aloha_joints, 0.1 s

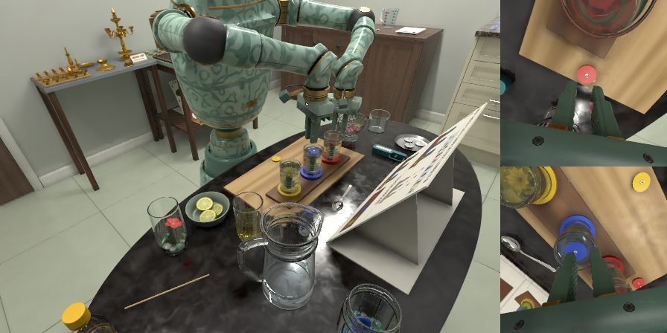R joints 106 25 -110 99 118 -86 34, 480 -92 887, -1 0 -100, -90 43 1, 17. L joints 92 28 -105 101 105 -87 25, 466 106 821, 1 0 -100, -97 -24 -1, 18. Torso joints 283. Base. Camera 863 -719 1300, -58 57 -58, 72 69 -5
[1.612, 0.490, -1.832, 1.762, 1.827, -1.518, 0.430, 0.16, 1.846, 0.430, -1.916, 1.735, 2.062, -1.496, 0.586, 0.15, 0.283, 0.000, 0.000, 0.000]

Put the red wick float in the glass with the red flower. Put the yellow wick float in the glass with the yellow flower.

[1.612, 0.490, -1.832, 1.762, 1.827, -1.518, 0.430, 0.16, 1.870, 0.464, -1.941, 1.903, 2.018, -1.472, 0.710, 0.15, 0.283, 0.000, 0.000, 0.000]
